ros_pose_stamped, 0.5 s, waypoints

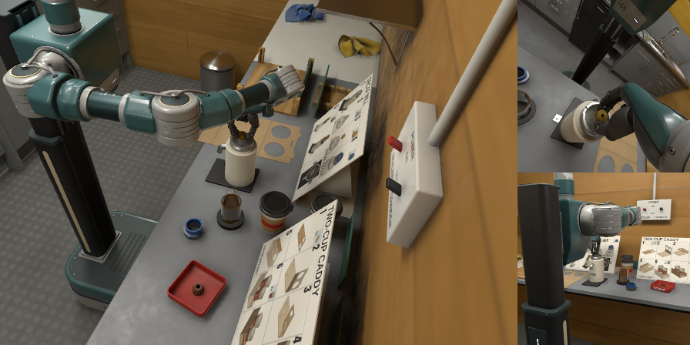R 487 78 189, -1 -1 -100, -100 5 1, 20, tips 15 27 124, 24 62 125, 7 62 126, -10 40 66, -21 39 60. Base. Camera 689 -745 912, -12 68 -72, 96 25 8
pose: {position: {x: 0.4870, y: 0.0779, z: 0.1891}, orientation: {x: 0.688, y: -0.726, z: 0.001, w: 0.007}}
gripper: {position: 0.0201}
thumb: {thumb_x: 0.0148, thumb_y: 0.0268, thumb_z: 0.1241}
index: {index_x: 0.0240, index_y: 0.0623, index_z: 0.1252}
middle: {middle_x: 0.0067, middle_y: 0.0617, middle_z: 0.1257}
ring: {ring_x: -0.0099, ring_y: 0.0401, ring_z: 0.0659}
little: {little_x: -0.0215, little_y: 0.0388, little_z: 0.0598}
base: {forward: 0.0000, left: 0.0000, turn_left: 0.000}

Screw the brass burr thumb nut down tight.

pose: {position: {x: 0.4870, y: 0.0777, z: 0.1883}, orientation: {x: 0.517, y: -0.856, z: 0.001, w: 0.007}}
gripper: {position: 0.0013}
thumb: {thumb_x: 0.0169, thumb_y: 0.0488, thumb_z: 0.1169}
index: {index_x: 0.0221, index_y: 0.0514, index_z: 0.1214}
middle: {middle_x: 0.0060, middle_y: 0.0501, middle_z: 0.1204}
ring: {ring_x: -0.0099, ring_y: 0.0401, ring_z: 0.0628}
little: {little_x: -0.0205, little_y: 0.0398, little_z: 0.0578}
